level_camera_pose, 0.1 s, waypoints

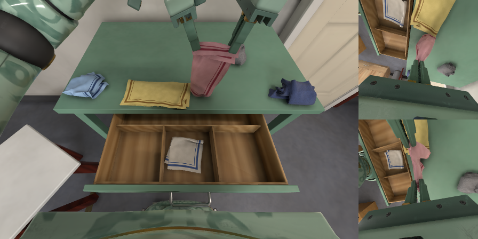R 138 207 334, -19 98 -5, 0 5 100, 8. L 40 204 338, 38 92 -5, 0 5 100, 3. Base. Head 0 60. Camera 1187, 0 87 50, 100 0 0
R534552334481598495500505600008 L510551335538592495500505600003 B500500500 E500500

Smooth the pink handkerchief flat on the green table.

R537557331481598503500497600005 L513556332538592502500497600000 E500497
